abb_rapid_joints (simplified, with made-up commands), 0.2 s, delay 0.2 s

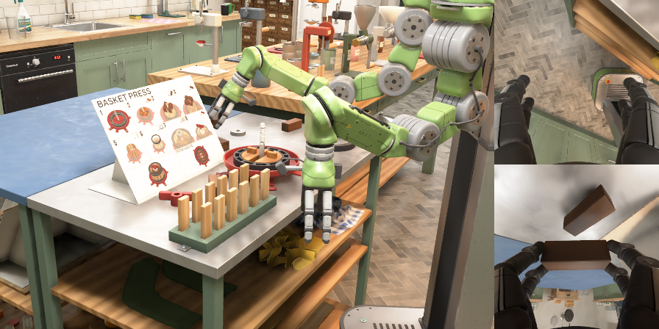R joints 15 13 45 55 160 98 44, 695 -315 101, 54 3 -84, -5 100 0, 84, tips 19 -51 147, 18 49 147, -18 49 146, -18 -51 146. L joints 36 -20 80 57 110 160 164, 403 428 91, 0 0 -100, 0 -100 0, 126, tips 18 74 147, 18 -74 147, -18 -74 147, -18 74 147. Torso joints 682. Base. Camera 521 1514 630, 3 -93 -36, -100 -4 2
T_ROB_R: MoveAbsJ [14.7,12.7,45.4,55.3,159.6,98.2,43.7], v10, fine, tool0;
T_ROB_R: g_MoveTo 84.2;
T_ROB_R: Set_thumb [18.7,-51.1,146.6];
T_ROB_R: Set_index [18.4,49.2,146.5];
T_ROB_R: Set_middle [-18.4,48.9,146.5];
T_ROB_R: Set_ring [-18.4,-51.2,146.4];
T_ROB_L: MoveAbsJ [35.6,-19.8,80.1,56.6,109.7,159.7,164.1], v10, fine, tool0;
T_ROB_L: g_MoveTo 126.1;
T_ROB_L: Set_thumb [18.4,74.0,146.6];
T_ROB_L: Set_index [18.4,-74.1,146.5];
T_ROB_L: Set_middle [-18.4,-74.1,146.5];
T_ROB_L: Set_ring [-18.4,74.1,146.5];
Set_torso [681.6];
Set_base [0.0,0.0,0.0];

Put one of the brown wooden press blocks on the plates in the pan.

T_ROB_R: MoveAbsJ [14.7,-3.2,55.8,66.6,161.9,111.7,22.7], v400, fine, tool0;
T_ROB_R: g_MoveTo 69.3;
T_ROB_R: Set_thumb [18.7,-33.0,145.8];
T_ROB_R: Set_index [18.4,22.4,143.5];
T_ROB_R: Set_middle [-18.4,22.1,143.5];
T_ROB_R: Set_ring [-18.4,-23.1,143.6];
T_ROB_L: MoveAbsJ [35.6,-19.7,80.0,56.7,109.8,159.7,164.1], v10, fine, tool0;
Set_base [0.0,-0.2,0.0];
